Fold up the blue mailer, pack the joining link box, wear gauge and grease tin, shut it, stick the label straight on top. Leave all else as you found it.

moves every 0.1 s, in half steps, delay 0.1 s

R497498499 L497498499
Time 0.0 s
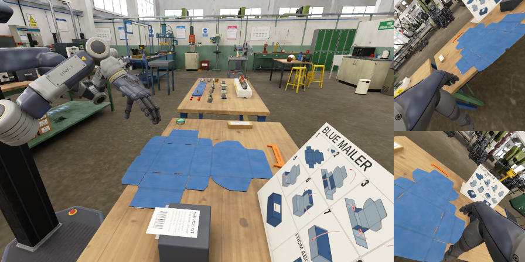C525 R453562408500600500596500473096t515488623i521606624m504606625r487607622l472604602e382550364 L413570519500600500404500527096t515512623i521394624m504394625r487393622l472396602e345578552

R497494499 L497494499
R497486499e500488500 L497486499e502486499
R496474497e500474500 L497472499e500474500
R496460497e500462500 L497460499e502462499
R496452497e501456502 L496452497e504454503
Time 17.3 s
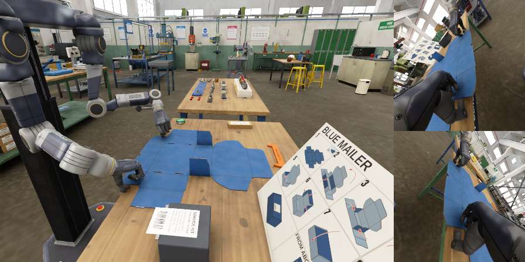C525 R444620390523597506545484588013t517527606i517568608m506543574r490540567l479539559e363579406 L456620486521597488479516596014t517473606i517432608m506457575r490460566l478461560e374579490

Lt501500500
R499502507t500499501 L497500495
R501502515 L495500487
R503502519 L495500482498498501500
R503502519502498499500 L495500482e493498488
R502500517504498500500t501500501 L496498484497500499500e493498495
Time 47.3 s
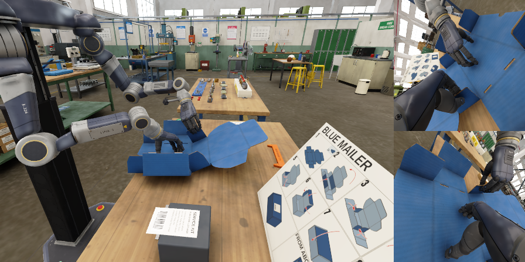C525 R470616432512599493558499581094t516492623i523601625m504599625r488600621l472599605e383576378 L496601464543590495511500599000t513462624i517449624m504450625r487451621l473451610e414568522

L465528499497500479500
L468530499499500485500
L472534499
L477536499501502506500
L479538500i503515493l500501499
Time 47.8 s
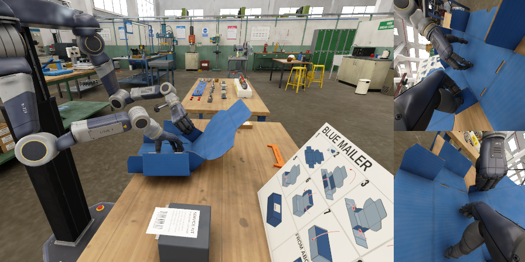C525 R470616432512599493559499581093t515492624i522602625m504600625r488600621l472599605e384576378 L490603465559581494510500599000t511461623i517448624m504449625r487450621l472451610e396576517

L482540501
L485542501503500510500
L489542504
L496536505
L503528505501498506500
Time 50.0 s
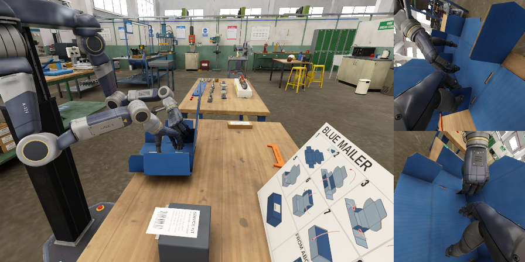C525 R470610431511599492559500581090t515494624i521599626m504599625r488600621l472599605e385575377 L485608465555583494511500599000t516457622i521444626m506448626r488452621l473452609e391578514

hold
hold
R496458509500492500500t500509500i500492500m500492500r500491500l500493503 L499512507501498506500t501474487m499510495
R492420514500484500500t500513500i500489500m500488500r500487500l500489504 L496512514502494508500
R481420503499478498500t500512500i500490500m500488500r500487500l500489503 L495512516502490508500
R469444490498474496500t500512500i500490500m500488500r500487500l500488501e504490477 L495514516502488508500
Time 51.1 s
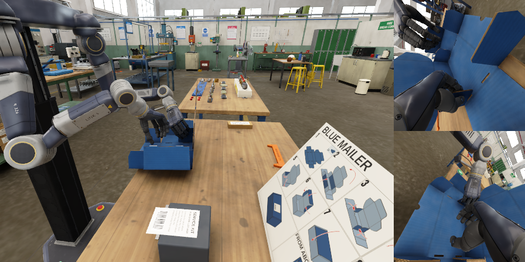C525 R458590423522598495528498596039t515519624i521575626m504573625r488573621l472577609e381575372 L484609468551586498504500600000t515459623i522446625m504448626r487450622l472451609e390578513

R440486440495470482500t500499500i500498500
R450490450497476481500t500505499i500495499m500497499
R462500464497482481500t500502500i500499500m500499500 Lr502506497
R478528480497490481500t500505499i500497499m500499500
R493554495497498481500t500499500i500501500m500501500
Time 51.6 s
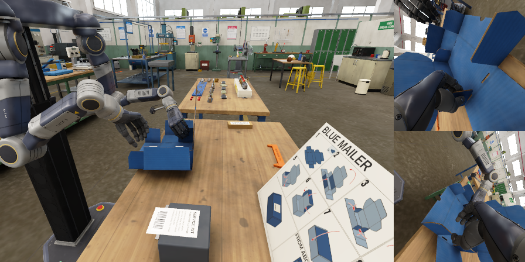C525 R445586409540592500504499600028t515525624i521568625m504569625r488569621l472572609e364579386 L484609468551586498504500600000t515459623i522446625m504448626r487450622l474451609e390578513

R497564504498500483500e474486640
R496560505498500488500
R494550501498500492500
R497534499
R498522501499500498500
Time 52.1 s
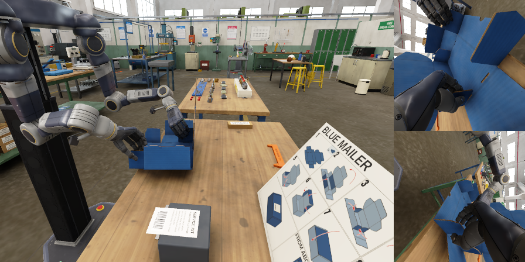C525 R444600409552585499503500600030t515525624i521569625m504569625r488569621l472572609e357576417 L484609468551586498504500600000t515459623i522446625m504448626r488449622l474451609e390578513

R498510501
hold
hold
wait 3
R500498500
hold
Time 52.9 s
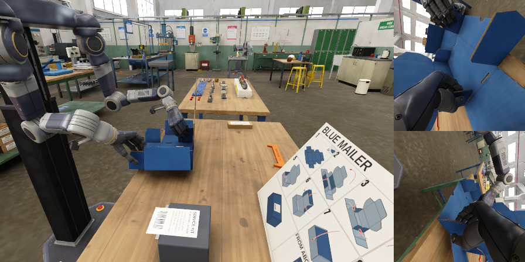C525 R444603408553585499503500600030t515524624i521569625m504569625r488569621l472572609e356576419 L484609468551586498504500600000t515459623i522446625m504448626r488449622l474451609e390578513

hold
Rt500501500i500499500m500499500r500499500l500498500
Rt500504500i500496500m500496500r500496500l500495500
Rr500496500l500495500
Ri500495500m500496500r500496500l500495500
Rt500503500i500495500m500496500r500496500l500495500
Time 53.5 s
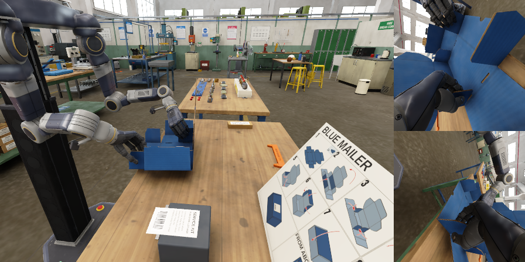C525 R444603408553585499503500600024t515527624i521566625m504566625r488566621l472568609e357576418 L484609468551586498504500600000t515459623i522446625m504448626r488449622l474451609e390578513

Ri500495500m500496500r500496500l500495500
Rt500503500i500495500m500496500r500496500l500495500 Lt504470484r500505497l502502499
Rt500503500i500495500m500496500r500496500l500495500
Rt500503500i500495500m500496500r500496500l500495500
Rt500503500i500495500m500496500r500496500l500495500
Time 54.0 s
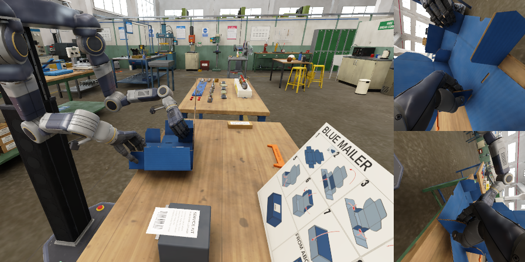C525 R444603408553585499503500600013t515531624i521558625m504560625r488560621l472560609e356576418 L484609468551586498504500600000t515459623i522446625m504448626r488449621l475451609e390578513

Rt499504500i500495500m500496500r500495500l500495500
Ri500495500m500495500r500495500l500496500
Rt500504500m500495500r500495500
Rt500504500m500495500 L499510503499498503500
Rt500503499i500496499m500500499r500494500l500496500
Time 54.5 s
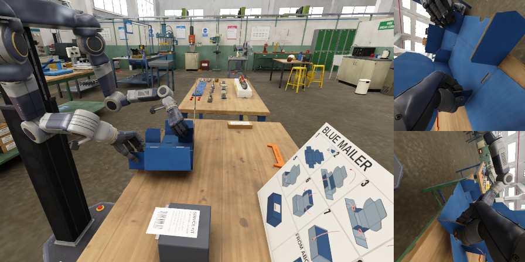C525 R444603408553585499503500600002t515536624i521552626m504553625r488553622l472553609e356576418 L484609468551586498504500600000t515459623i522446625m504448626r487449621l475451609e390578513

Rt502519492i499487494m500497497
Rt505534482i498480490m501493495r501495498 Ll500501499
Rt506541476i497477487m501491495r501493497
Rt506539477r501493496
Rt506539477i498476487
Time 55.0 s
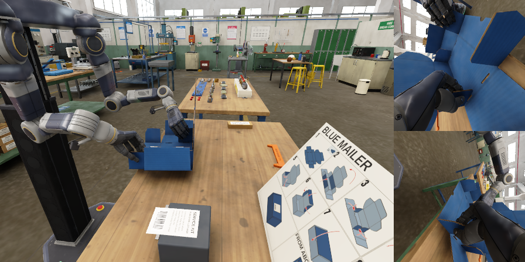C525 R444603408553585499502500600000t515538623i521550625m505550623r487550622l472549609e357576418 L484609468551586498503500600000t515459623i522446625m504448626r487449621l474451609e390578513

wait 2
Rm500492496
R508494502502500508500
R521488505502500520500
R524488503500500530500
R523492501501500531500
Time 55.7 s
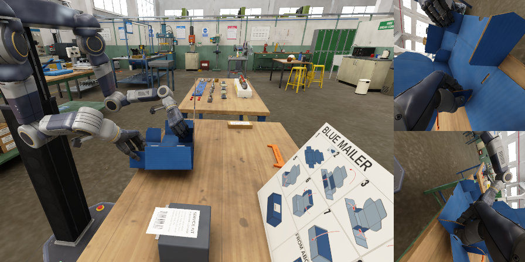C525 R446602409547588499502500600000t515538623i521550625m503550623r487550622l472549609e359578408 L484609468551586498503500600000t515459623i522446625m504448626r487450621l474451609e390578513

R523492501502500533500i498477488l501498499
R526490502502502533500 L496508502
R526492502502502533500
R526496502502502533500
R528498501502502533500
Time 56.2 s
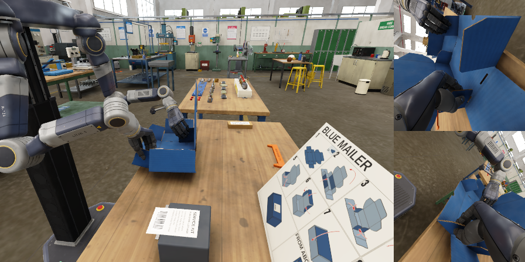C525 R451600409517599500501500600000t515538624i521549625m503550623r487549621l473548609e376574369 L485609468551586499503500600000t515459623i522446625m504448625r487450621l474451609e390578513

R528500501500504534500m501493497l499499500
R529502503501504531500
R529506503501502527500 Lt503470484i497519491
R531508499502502520500
R534510500501502513500 Li497521490
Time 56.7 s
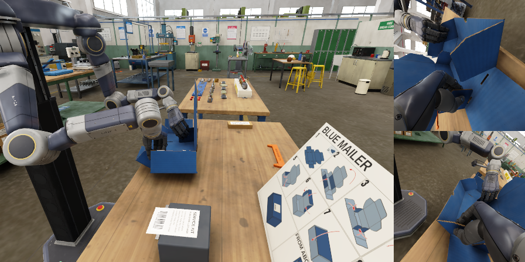C525 R458601409485599500501500600000t515537624i521549625m503550624r487550622l472549609e399563362 L485609468551586499502500600000t515459623i523446626m504449625r488451620l475451608e389578513

R532512501499502507500 Lt502469483i496522489l498499500
R532514501500502504500t506540477i498479489r502491496l502499499
R531518499 Li500520491
R530526500 Li501519492r501501500
R529534498i498480489m502492495r503489494 Li502518492
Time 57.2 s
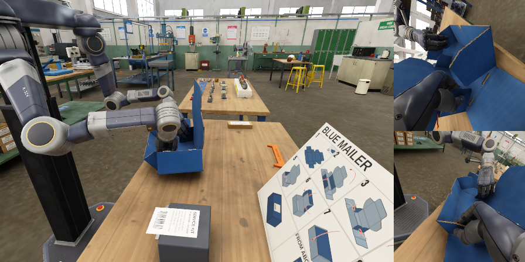C525 R466602409479598501501500600000t514538624i521548625m503550624r487552623l473548609e407558363 L484609469551586499502500600000t514458622i518445626m504449625r488453619l473451608e389578513

R523542496i498478488m502491495r502491496 Li504516493
R514540497 Li503518492r500500501
Li500523490
hold
Lt502471484r500502499
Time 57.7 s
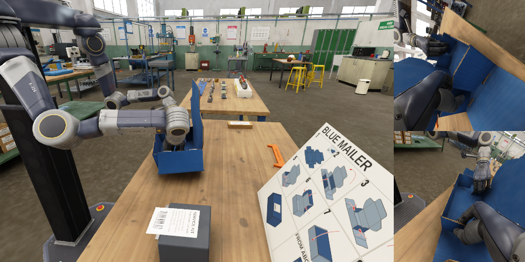C525 R472605409479598501502499600000t514538623i521548625m506550624r487551623l477546607e412556365 L484610469551586499502500600000t516457622i520443626m504449625r489452621l473451608e389578513

Li502519492m501510495
hold
Li504518493
R498526496498492501500 Lm502511494
R505524502498480501500 Li503520492
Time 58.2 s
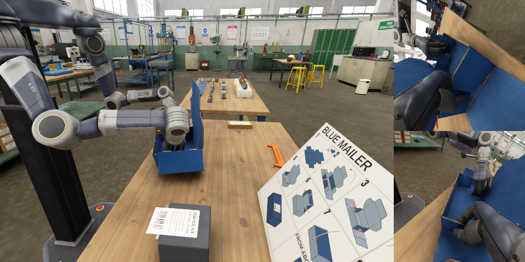C525 R472605409480598501502499600000t514538623i521549625m506550624r487551623l477546607e412556365 L484610469551586499502500600000t515457622i517443626m502449625r488453620l473451608e390578513

R510524501498478501500 Li499523489
R512522500499486498500 Li495526487m503510494
R509520500499492498500l498500500 Lt498470483i493527486r500499500
R507520496l500499500 Li497524488
R504518495
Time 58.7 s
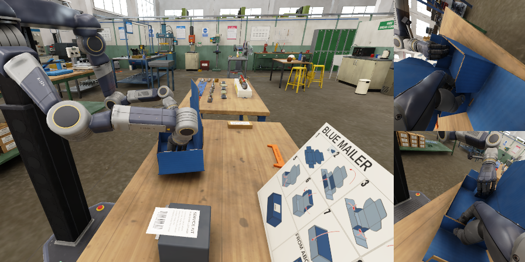C525 R475607410479598497488500599000t515538624i521549625m506550624r487551623l476548608e419551370 L484610469551586499502500600000t517457622i521444626m502451625r489454620l473451608e390578513

Rl502499499 Lt499471484i499523489
hold
hold
Rl500502500
Lt499471484i500522490
